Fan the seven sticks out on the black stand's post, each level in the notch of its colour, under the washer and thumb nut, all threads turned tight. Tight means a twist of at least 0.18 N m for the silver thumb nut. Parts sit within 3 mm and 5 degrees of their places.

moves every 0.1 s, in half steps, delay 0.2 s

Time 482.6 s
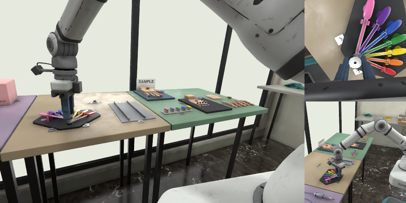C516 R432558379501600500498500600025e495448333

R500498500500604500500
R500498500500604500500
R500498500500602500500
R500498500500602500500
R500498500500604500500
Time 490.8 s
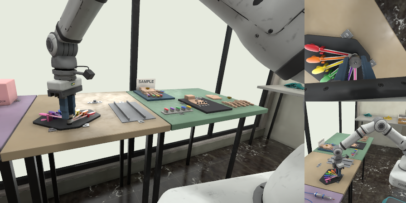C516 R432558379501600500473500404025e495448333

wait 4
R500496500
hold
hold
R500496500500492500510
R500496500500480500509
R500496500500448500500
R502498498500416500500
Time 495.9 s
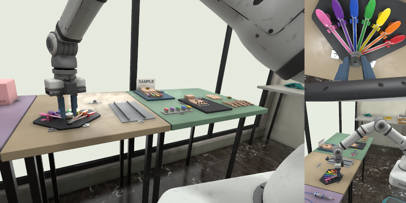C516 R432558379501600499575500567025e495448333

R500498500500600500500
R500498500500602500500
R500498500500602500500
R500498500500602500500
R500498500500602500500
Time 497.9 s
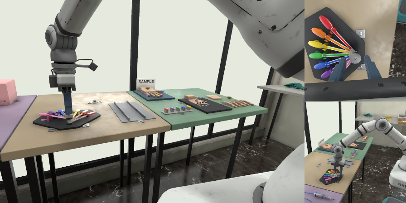C516 R432551379501600501551501414040e497445331

R529424478526448520509
R536434475523450519500
R534448476517460516500
R526462483510474512500
R517476489505486507500
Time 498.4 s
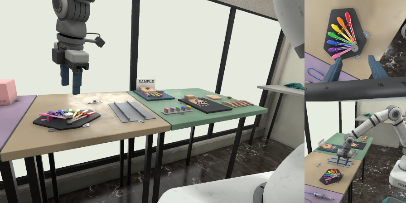C516 R439529374479596519582528450058e518423316

R507490495502494502500
R500498498500498500503
hold
R500500500
hold
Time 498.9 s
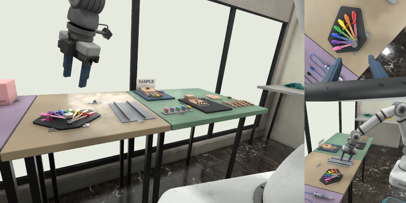C516 R442525372472594520585534459058e522420313

hold
hold
hold
hold
hold
hold
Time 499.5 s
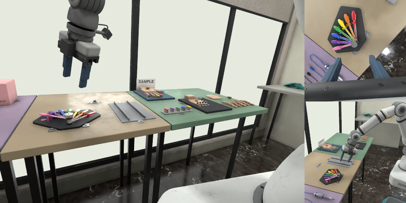C516 R442525372472594520585534459061e522420313

hold
hold
hold
hold
hold
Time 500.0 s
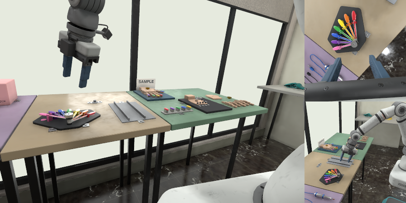C516 R442525372472594520585534459061e522420313

done
